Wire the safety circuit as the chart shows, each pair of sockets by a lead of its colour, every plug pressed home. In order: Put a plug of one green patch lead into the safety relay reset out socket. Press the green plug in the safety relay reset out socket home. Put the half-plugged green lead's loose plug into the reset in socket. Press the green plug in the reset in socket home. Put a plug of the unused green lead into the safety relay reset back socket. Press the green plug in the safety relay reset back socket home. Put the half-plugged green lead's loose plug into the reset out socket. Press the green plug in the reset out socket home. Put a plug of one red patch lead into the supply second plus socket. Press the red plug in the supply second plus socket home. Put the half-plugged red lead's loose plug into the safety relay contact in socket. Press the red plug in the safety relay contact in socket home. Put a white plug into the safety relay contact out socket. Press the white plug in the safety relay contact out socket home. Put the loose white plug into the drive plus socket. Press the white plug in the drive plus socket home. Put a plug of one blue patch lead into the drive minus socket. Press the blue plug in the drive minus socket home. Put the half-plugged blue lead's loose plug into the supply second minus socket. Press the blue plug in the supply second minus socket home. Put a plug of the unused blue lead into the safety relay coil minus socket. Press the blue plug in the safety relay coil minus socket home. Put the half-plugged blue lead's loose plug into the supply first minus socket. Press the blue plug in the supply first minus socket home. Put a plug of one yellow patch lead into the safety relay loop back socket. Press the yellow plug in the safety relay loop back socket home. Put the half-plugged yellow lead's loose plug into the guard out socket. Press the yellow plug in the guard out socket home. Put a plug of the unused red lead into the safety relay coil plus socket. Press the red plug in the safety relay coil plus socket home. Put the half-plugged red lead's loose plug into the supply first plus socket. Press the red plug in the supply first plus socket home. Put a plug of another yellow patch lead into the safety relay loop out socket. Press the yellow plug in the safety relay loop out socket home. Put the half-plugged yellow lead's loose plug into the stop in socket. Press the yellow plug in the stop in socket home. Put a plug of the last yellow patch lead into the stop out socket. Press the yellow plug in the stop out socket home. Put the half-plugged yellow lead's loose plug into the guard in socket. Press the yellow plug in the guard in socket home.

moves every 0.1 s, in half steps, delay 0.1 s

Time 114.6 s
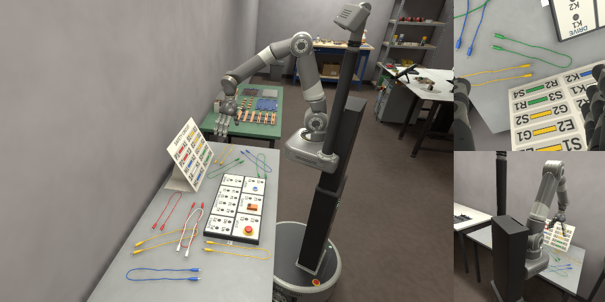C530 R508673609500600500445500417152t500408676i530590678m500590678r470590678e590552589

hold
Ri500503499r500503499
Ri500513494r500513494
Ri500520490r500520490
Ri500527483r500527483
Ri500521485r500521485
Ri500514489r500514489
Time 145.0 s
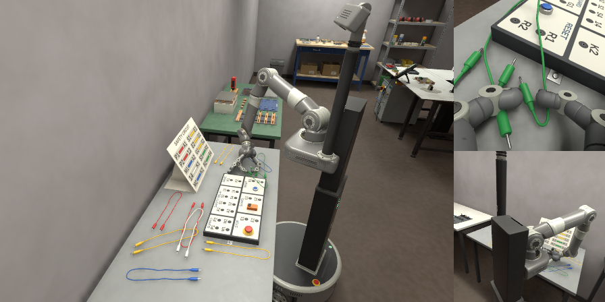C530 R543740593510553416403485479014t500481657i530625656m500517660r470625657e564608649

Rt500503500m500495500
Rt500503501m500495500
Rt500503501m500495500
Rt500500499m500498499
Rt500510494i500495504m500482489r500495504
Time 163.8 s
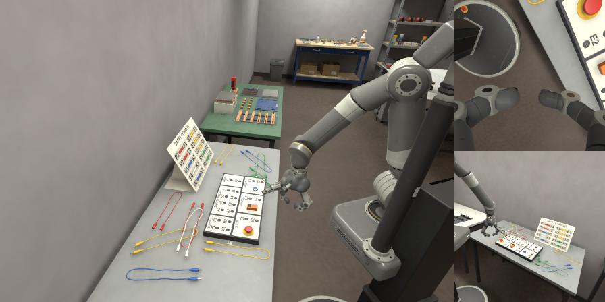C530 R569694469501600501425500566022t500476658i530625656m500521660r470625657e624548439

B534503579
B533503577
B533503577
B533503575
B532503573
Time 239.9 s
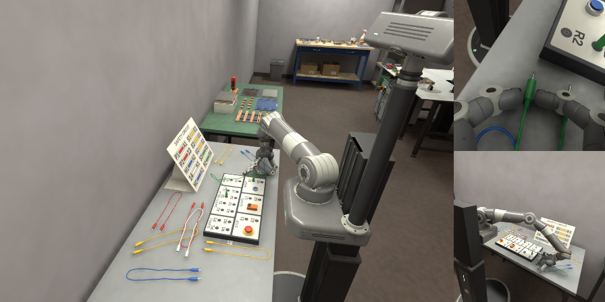C530 R566741587501569428402486486011t500481657i530623658m500515660r470625657e561639554

Rt500503501m500495500
Rt500503500m500495500
Rt500502498i500501499m500494496r500499501
Rt500511493i500498502m500480486r500494505
Rt500519487i500494505m500469475r500493506
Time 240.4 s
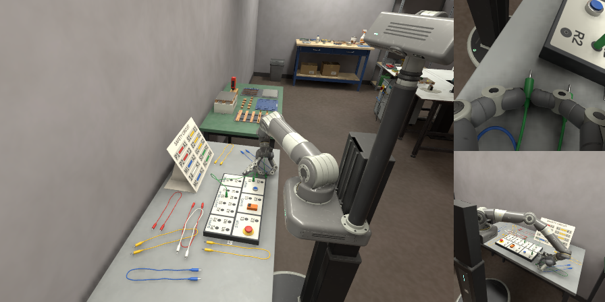C530 R566741587501569428402486486005t500483657i530623659m500511660r470624657e561639554

Rt500521486i500491507m500467472r500492506
R498500499t500523485i500491507m500465471r500492506
R498494499i500494504r500492506
R500482500i500498502r500492506
R501470498i500499500m500464470r500492505
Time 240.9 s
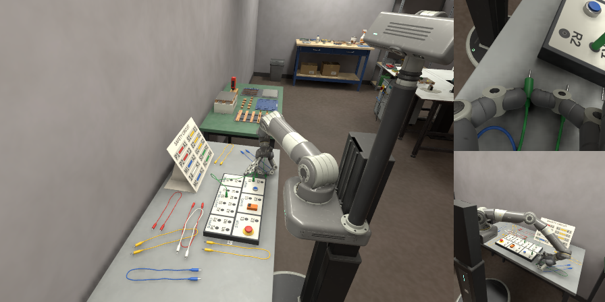C530 R566740587500569428402485486004t500484658i530608670m500512661r470615665e561638554

R499460497t500519487i500499500m500467474r500492505
R500456500t500516490i500494503m500471479r500492505e503462497
R500466500t500513492i500492505m500476483r500492505
R500484500t500510494i500492505m500481487r500492505
Rr500491504
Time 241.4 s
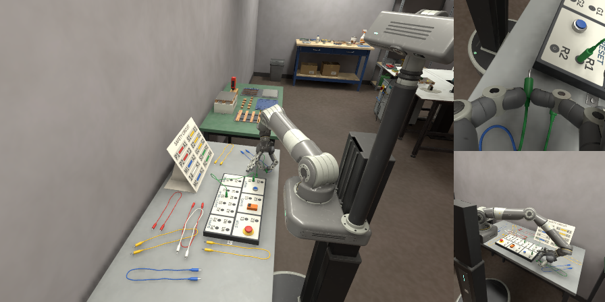C530 R566730587500569428402485486004t500484658i530602674m500511661r470603672e561630553

R500500500i500499500r500493503
Ri500502498r500495502
Ri500514491r500517490
Ri500521486r500522487
Ri500521485r500521486
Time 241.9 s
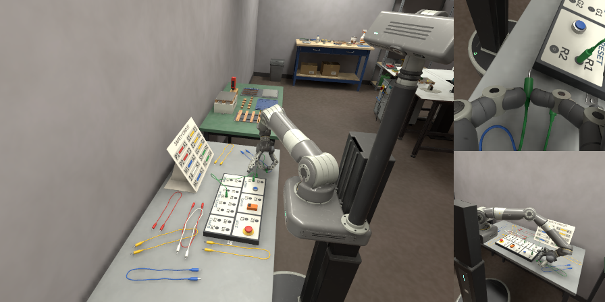C530 R566730587500569428402486486004t500484658i530606671m500511661r470604672e561630553

Ri500516487r500516488
Rr500511491
hold
hold
Rr500502499
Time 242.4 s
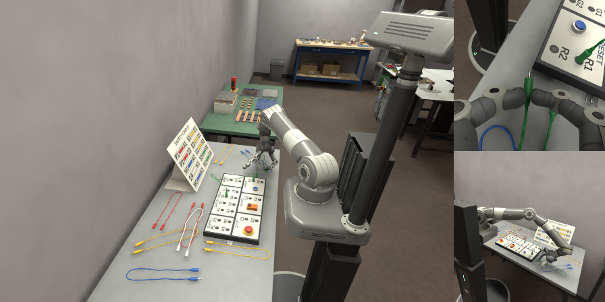C530 R566730587500569428402485486004t500484658i530626655m500511661r470626655e561630553

hold
hold
R498464499515494501500
R497426501529488501500
R496398505535484503500
R499392510534482505500
